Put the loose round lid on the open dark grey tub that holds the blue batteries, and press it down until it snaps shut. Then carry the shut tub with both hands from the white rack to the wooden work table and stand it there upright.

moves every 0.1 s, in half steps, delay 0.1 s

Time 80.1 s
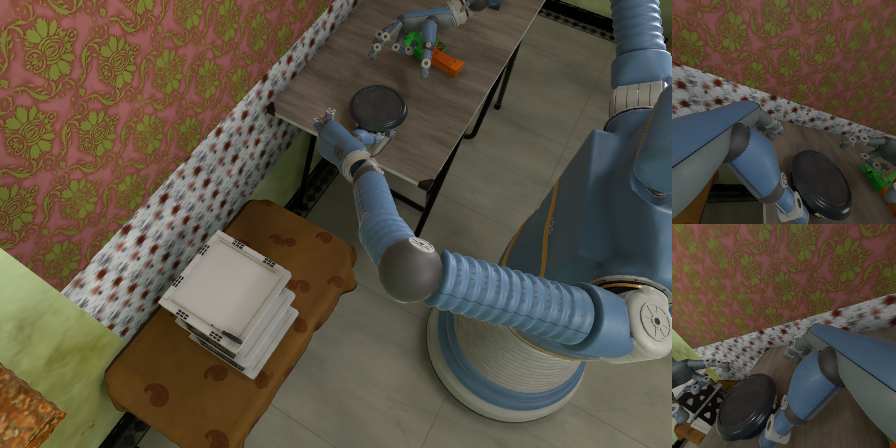C561 R554784559462556427411498545154t526485697i541665699m511665699r482565607e689684563 L518784490535557575590502457154t527516697i542335699m511335699r482436606e539692333

hold
L502494497
hold
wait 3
R501494496 L501496496
R501494493 L499496494
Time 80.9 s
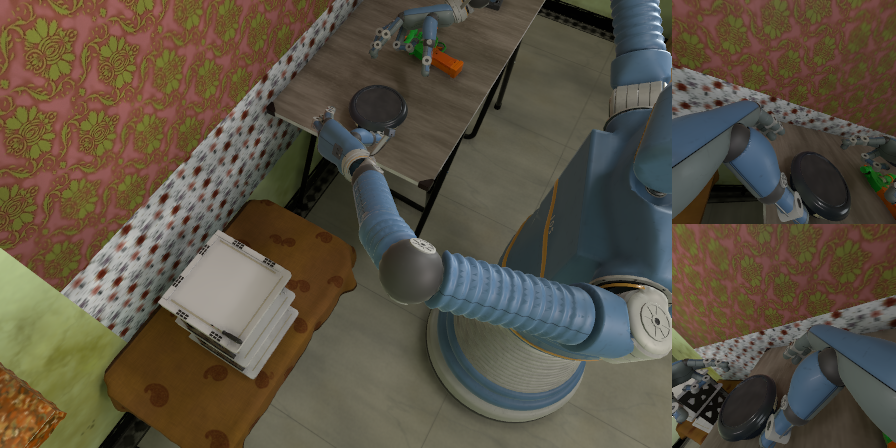C561 R554783560462556426410498545154t526485697i541665699m511665699r482565607e688683562 L518783490535556575590502456154t527516697i542335699m511335699r482436606e539691333

hold
R499494494 L501496496
hold
hold
hold
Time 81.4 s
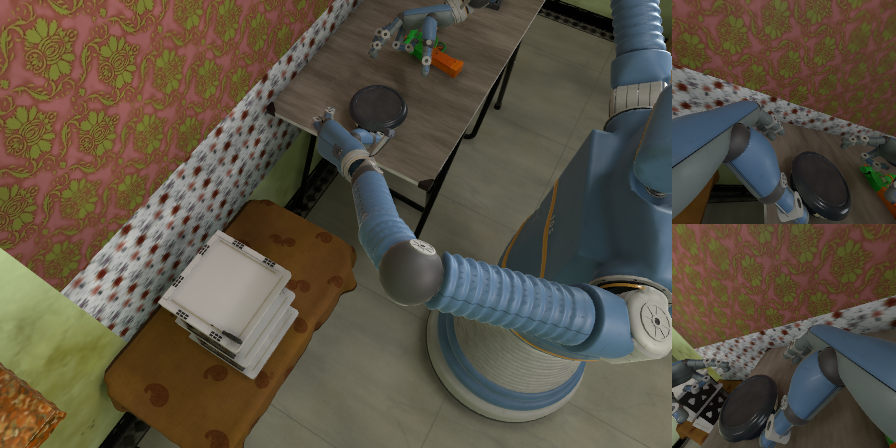C561 R554782559462556426410498544154t526485697i541665699m511665699r482565607e688683562 L518783489535556575590502456154t527516697i542335699m511335699r482436606e539691332

hold
hold
hold
hold
hold
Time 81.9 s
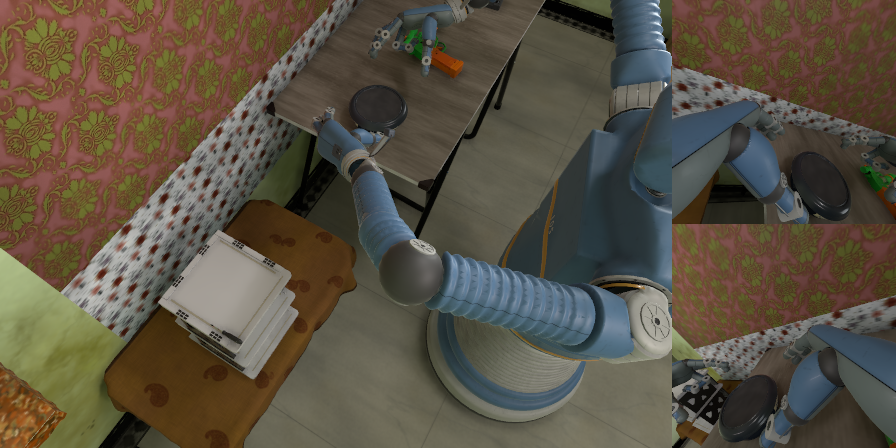C561 R554782559462556426410498545154t526485697i541665699m511665699r482565607e688683562 L518783489535556575590502456154t527516697i542335699m511335699r482436606e539691332

hold
hold
hold
hold
hold
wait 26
done
